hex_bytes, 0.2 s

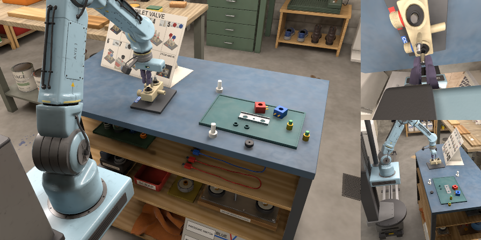R -149 564 1026, 1 100 1, 93 0 -36, 8. Base. Camera 675, -2 59 81, 100 3 0

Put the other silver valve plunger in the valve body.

8088128688107D6800FFF800800800
